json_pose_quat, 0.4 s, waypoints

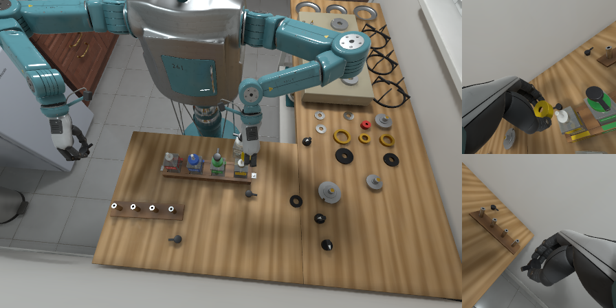R 499 -286 228, 0 0 -100, 99 11 0, 19, tips 15 29 124, 24 63 125, 6 64 125. L 437 250 199, 0 0 -100, -96 -28 0, 32, tips 15 -24 124, 23 -71 125, 5 -71 125. Base. Camera 765 232 893, -42 -5 -90, -12 99 1
{"right": {"position": [0.499, -0.286, 0.228], "rotation": [0.001, -0.669, -0.744, -0.001], "gripper": 0.019, "thumb": [0.015, 0.029, 0.124], "index": [0.024, 0.063, 0.125], "middle": [0.006, 0.064, 0.125]}, "left": {"position": [0.437, 0.250, 0.199], "rotation": [0.002, 0.800, -0.600, 0.000], "gripper": 0.032, "thumb": [0.015, -0.024, 0.124], "index": [0.023, -0.071, 0.125], "middle": [0.005, -0.071, 0.125]}, "base": [0.000, 0.000, 0.000]}

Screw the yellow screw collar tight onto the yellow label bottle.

{"right": {"position": [0.500, -0.286, 0.227], "gripper": 0.005, "thumb": [0.016, 0.045, 0.119], "index": [0.023, 0.055, 0.123], "middle": [0.006, 0.056, 0.122]}, "left": {"position": [0.435, 0.235, 0.164], "rotation": [0.001, 0.795, -0.607, 0.000], "gripper": 0.018, "thumb": [0.017, -0.049, 0.117], "index": [0.022, -0.058, 0.122], "middle": [0.005, -0.058, 0.121]}, "base": [-0.001, 0.000, 0.000]}
